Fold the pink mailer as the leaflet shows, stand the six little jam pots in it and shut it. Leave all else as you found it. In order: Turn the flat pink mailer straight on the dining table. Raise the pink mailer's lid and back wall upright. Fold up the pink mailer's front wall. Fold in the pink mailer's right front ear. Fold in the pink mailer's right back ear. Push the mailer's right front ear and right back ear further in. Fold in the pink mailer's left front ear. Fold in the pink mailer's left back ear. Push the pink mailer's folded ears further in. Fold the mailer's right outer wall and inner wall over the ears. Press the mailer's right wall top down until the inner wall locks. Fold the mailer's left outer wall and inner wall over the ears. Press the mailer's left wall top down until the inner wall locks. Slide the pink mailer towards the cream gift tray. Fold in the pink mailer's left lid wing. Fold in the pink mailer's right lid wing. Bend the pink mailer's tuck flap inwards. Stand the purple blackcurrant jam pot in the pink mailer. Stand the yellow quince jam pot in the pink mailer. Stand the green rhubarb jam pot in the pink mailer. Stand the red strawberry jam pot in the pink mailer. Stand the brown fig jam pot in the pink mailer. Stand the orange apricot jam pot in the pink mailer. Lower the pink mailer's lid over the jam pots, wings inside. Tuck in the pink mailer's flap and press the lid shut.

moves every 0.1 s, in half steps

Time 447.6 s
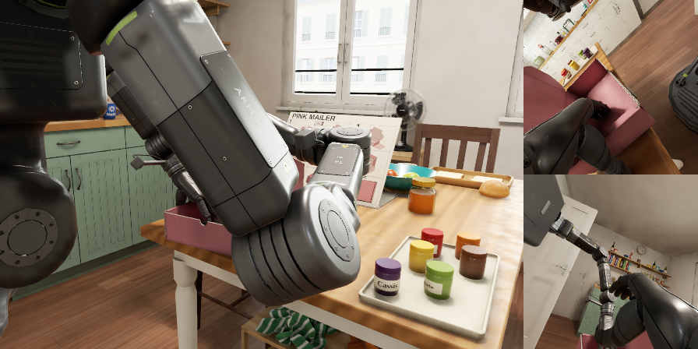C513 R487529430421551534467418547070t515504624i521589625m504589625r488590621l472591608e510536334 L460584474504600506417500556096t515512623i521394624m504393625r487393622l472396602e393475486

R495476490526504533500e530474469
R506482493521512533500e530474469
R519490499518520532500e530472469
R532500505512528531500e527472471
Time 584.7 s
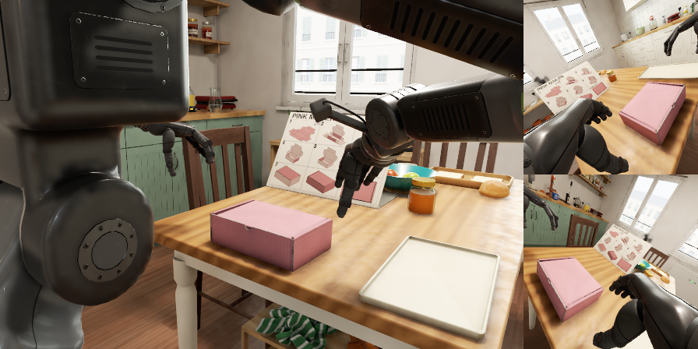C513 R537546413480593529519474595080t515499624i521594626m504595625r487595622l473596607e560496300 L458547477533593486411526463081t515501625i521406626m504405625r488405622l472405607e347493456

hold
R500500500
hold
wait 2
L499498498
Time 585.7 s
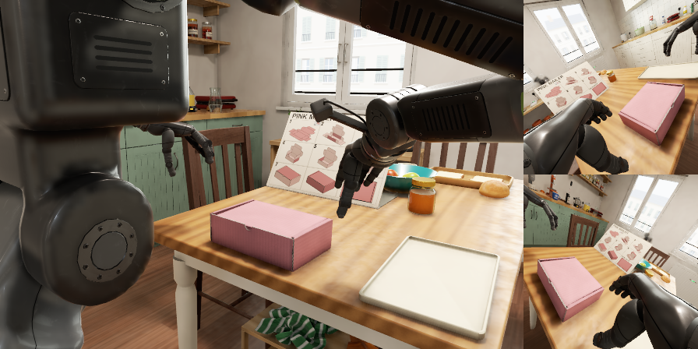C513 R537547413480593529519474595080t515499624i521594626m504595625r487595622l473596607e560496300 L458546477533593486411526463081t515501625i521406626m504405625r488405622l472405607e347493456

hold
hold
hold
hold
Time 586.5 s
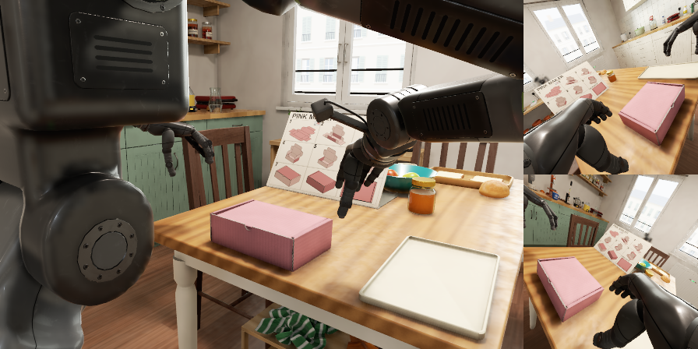C513 R537547413480593529519474595080t515499624i521594626m504595625r487595622l473596607e560495300 L458547477533593486411526463081t515501625i521406626m504405625r488405622l472405607e347493456

done
